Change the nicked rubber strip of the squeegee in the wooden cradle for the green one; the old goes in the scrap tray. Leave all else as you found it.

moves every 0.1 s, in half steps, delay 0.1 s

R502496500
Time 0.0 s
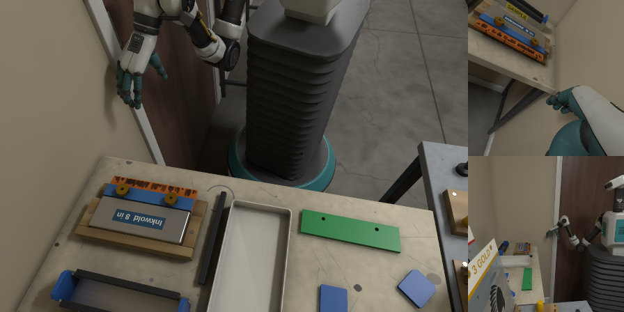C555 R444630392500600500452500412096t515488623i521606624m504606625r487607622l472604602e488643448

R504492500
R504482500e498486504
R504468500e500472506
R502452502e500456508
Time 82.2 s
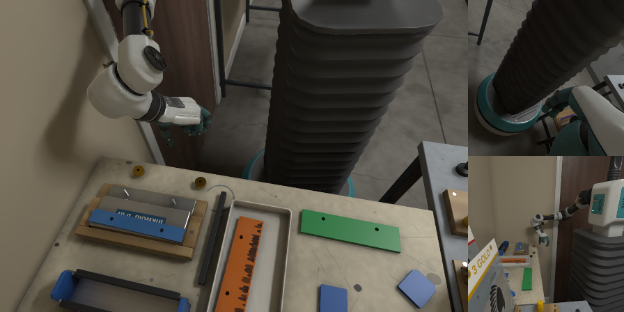C555 R471634358500600500583500556066t515507625i524587625m506587625r490540566l479539559e453569418

R502498498 B502506562
B502507569
B503508574
B503509577
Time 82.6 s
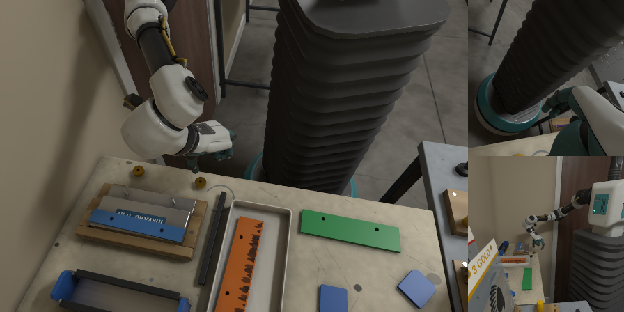C555 R487634340500600500571500570066t515507625i524587625m506587625r490540566l479539559e458569396

B502509579
B502509580
B503508579
B503508576
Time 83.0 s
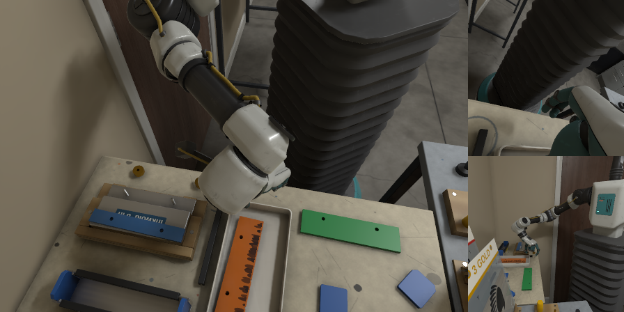C555 R513634322500600500553500585066t515507625i524587625m506587625r490540566l479539559e472569369

B502508573
B502508567
B502507559
B502505551
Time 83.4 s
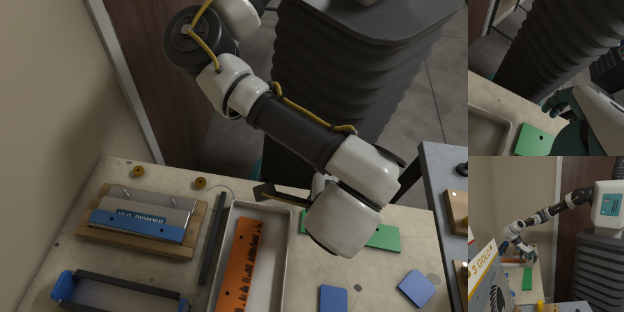C555 R540634311500600500533500594066t515507625i524587625m506587625r490540566l479539559e490569348

B501504543
B501504533
B501503522
B501501512
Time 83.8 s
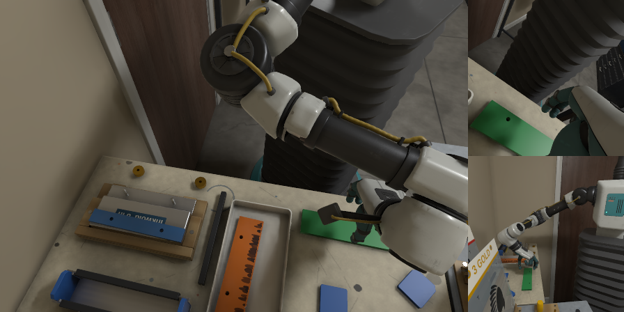C555 R557634307500600500520500598066t515507625i524587625m506587625r490540566l479539559e503569338

hold
hold
hold
hold
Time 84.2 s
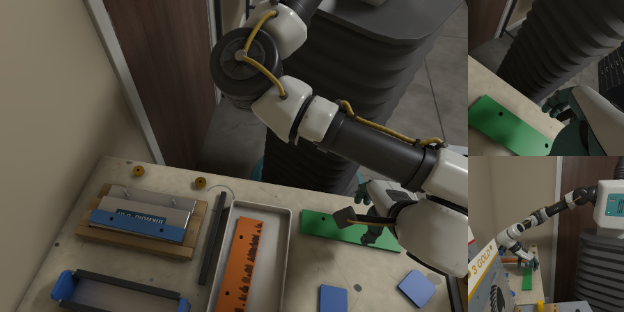C555 R560634307500600500518500598066t515507625i524587625m506587625r490540566l479539559e505569336

hold
R502498502
R496510502500504500500
R490522502500506500500
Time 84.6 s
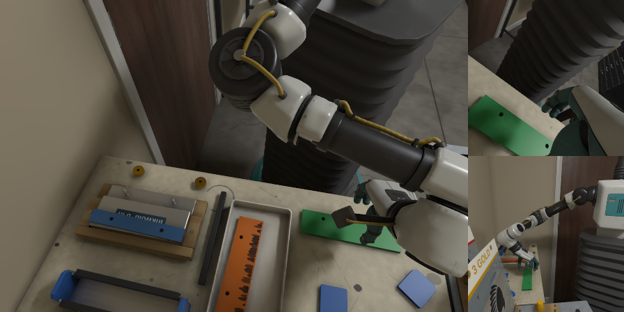C555 R560634307500600500518500598066t515507625i524587625m506587625r490540566l479539559e505569336

R490532502
R496536502
R502538502
R504538502
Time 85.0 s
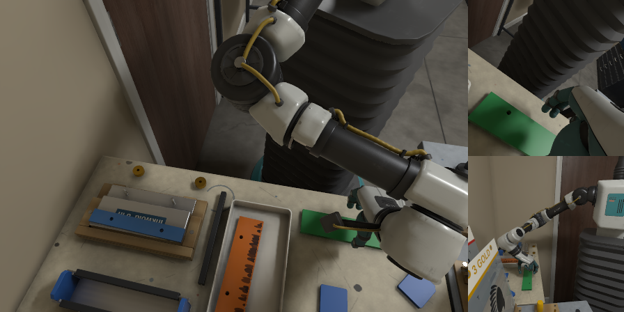C555 R558641307501600500521500598066t515507625i524587625m506587625r490540566l479539559e505573338

R502536500
R500532500
R500520500
R502506502
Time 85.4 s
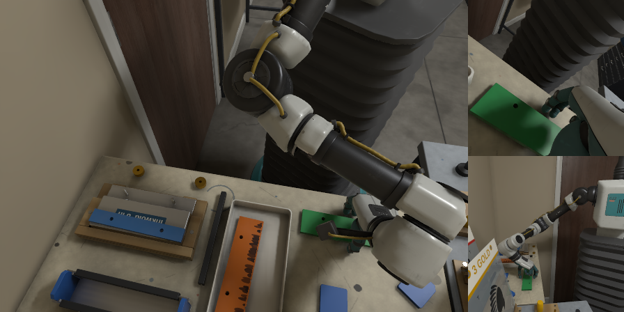C555 R558649307501600500521500598066t515507625i524587625m506587625r490540566l479539559e510581342

hold
hold
Rt500505500i500495500m500495501
hold
Ri500495500
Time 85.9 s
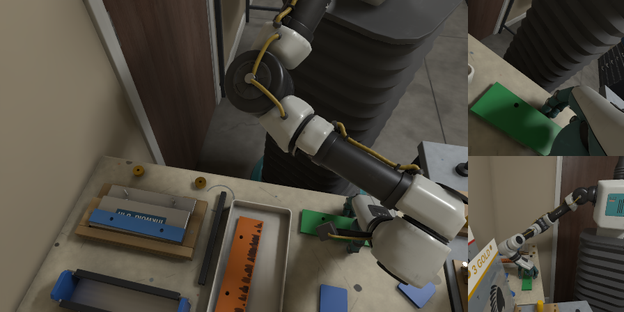C555 R559649307501600500520500598063t515508624i524585625m506587625r490540566l479539559e510582342

Rt500504500i500495500m500495500
Rt500504500i500495500m500495500
Rt500504500i500495500m500499500
Rt500504500i500495500m500501500
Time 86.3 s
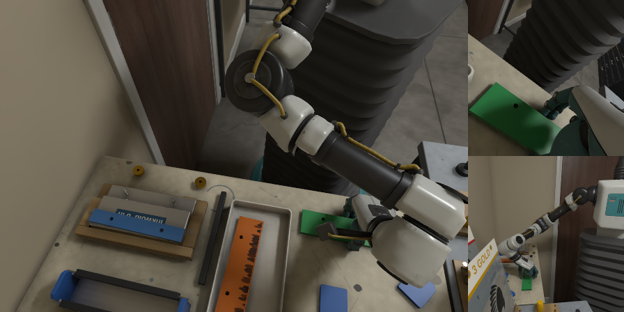C555 R559649307501600500520500598055t515511624i524579625m506583625r490540566l479539559e510582342

Rt500504500i500498500
Rt500503500m500498500
Rt501511499i499494499m500494499r500500498l500500498
Rt501519497i499490498m500490498r500500497l501500497
Rt501521496i499488498m500491498r500500497
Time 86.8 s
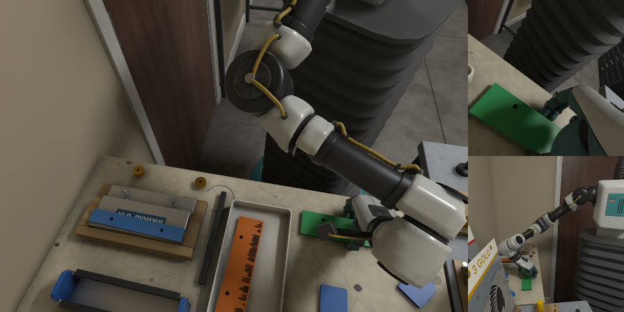C555 R559649307500600500521500598050t515514624i524578625m506580625r490540565l478539558e510582342

R502488502t502522496i499486498m500491498r500500497l501501497
R502464502i499485498r500500497
R504444498500504500500r500500497l500500498
R508440492500508502500r500500497l500500498
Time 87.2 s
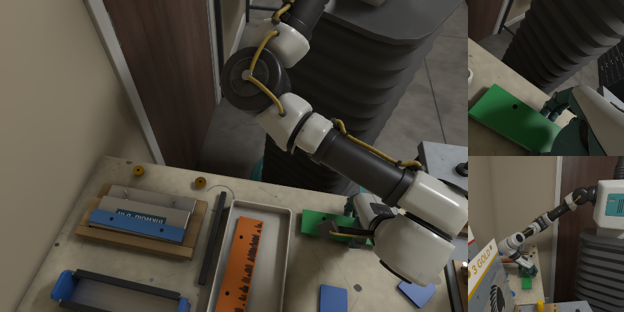C555 R559645307500600500521500598048t515515624i524577625m507578624r490540561l479540555e509580341

R516450480500520500500
R529464462500534500500t502522496r500501497l500501498
R537474449500546500500
R543482443500552500500
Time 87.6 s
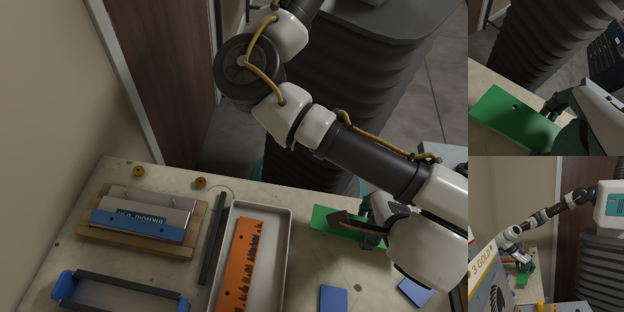C555 R562637302500600500537500593048t515515624i524577625m507578624r490541558l479540553e506572336

R543484443500554500500r499501499l500501499
R541484445500552500500
R535486453498544500500
R527488462498534500500t503522496r500501499l500501499
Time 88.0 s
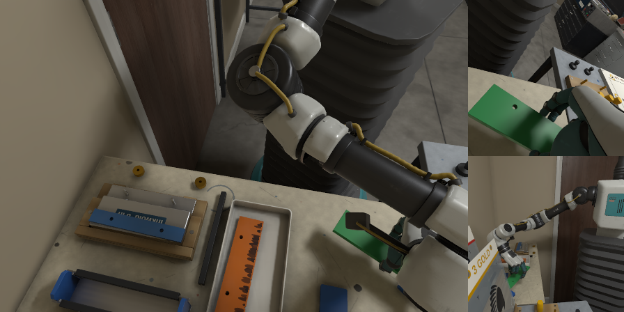C555 R570634290500600501567500574048t515515624i524577625m507578624r490542557l478541551e512574334

R516492478498522500500
R508494490
hold
hold
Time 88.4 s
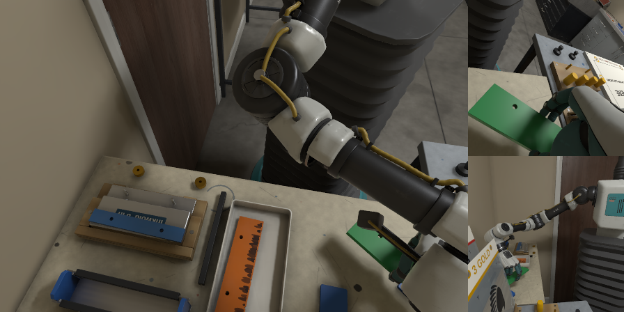C555 R573633286500600500576500565048t515515624i524577625m507578624r490542556l478542551e514575333

hold
hold
hold
R502494504
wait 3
R500496502
B500499494
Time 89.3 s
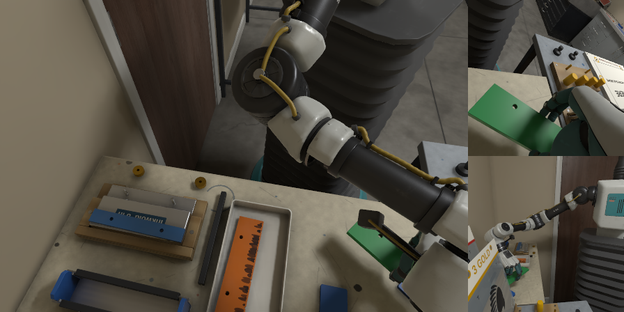C555 R573633286500600500576501565048t515515624i524577625m507578624r490542556l478542551e514574333

B499498485
B498497473
B498497463
B498496452
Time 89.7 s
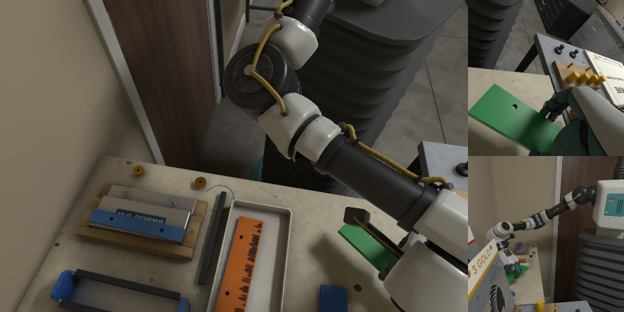C555 R567633286499600500579501562048t515515624i524577625m507578624r490542556l478542551e509574336

B497494444
B496493437
B496493430
B496493424
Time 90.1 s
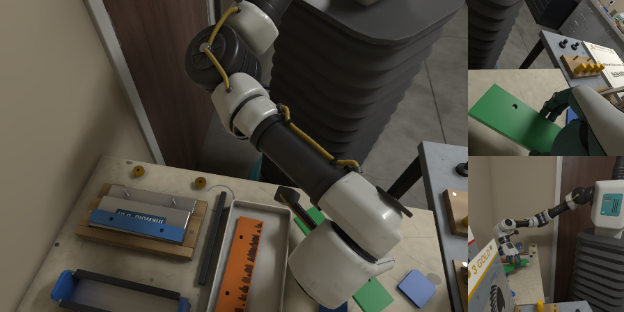C555 R542633290500600500588501548048t515515624i524577625m507578624r490542556l478542551e493574348

B495492422
B495492420
B496492421
B496492421
